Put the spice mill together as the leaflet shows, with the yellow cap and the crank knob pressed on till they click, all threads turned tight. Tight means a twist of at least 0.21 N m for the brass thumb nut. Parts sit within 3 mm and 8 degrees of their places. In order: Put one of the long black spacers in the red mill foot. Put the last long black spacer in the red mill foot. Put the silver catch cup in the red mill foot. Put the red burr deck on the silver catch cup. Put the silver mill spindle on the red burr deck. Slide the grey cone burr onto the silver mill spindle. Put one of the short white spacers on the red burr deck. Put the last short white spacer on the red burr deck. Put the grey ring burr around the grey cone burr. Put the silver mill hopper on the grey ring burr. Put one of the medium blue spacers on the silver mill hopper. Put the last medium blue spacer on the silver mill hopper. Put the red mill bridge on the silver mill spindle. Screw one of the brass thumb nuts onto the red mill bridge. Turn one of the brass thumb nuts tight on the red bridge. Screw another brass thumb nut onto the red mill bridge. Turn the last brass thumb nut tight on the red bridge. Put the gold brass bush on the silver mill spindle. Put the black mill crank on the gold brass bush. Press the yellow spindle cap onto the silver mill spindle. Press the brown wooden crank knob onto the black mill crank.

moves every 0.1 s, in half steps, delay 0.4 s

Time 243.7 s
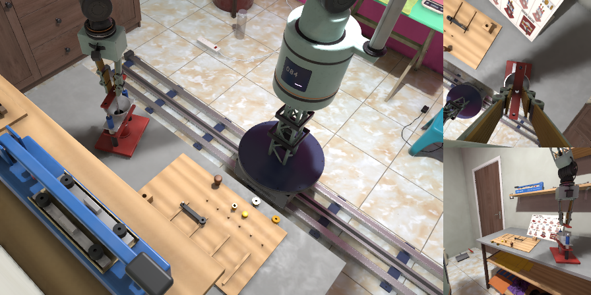C553 R425749495500600500403500525026e499578524

R500510498
R500512500
R500510500
R500510500
R500512500
R500512500
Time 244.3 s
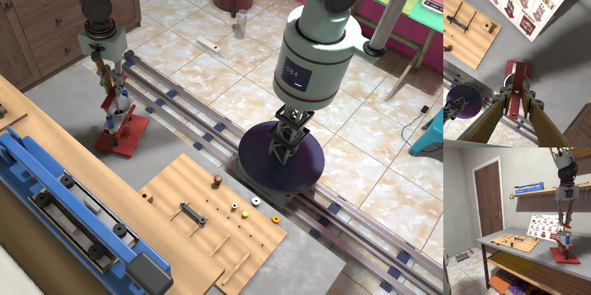C553 R425750495500600500403500525026e499578524

R500510500
R500512500
R500512500
R500512500
R500510500
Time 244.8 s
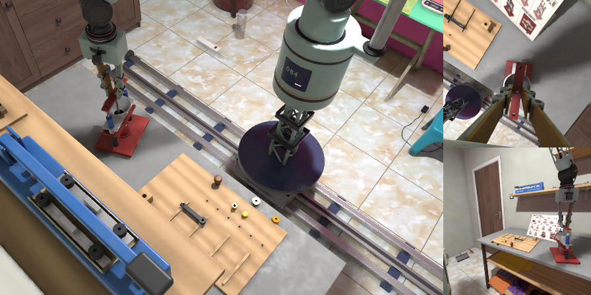C553 R425754495500600500403500525026e497580523

R500510500
R500510500
R500510500
R500510500
R500512500
